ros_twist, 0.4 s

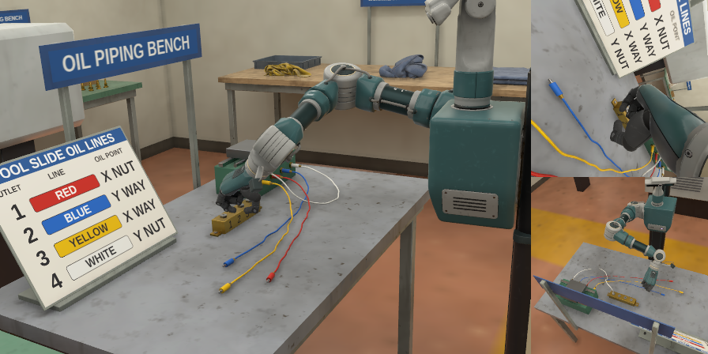R 561 61 86, 7 -37 -92, 99 16 1, 8, tips 17 30 107, 18 64 108, 7 43 74, -10 40 66, -21 39 59. Base. Camera -113 1278 619, 42 -85 -31, -90 -43 -5

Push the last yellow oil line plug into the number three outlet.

twist: {linear: {x: -0.090, y: 0.204, z: -0.030}, angular: {x: 0.88, y: 0.08, z: -0.22}}
gripper: {position: 0.008}
thumb: {thumb_x: 0.000, thumb_y: 0.000, thumb_z: 0.000}
index: {index_x: 0.000, index_y: 0.000, index_z: 0.000}
middle: {middle_x: 0.000, middle_y: 0.000, middle_z: 0.000}
ring: {ring_x: 0.000, ring_y: 0.000, ring_z: 0.000}
little: {little_x: 0.000, little_y: 0.000, little_z: 0.000}
cmd_vel: {linear: {x: 0.000, y: 0.000}, angular: {z: 0.000}}
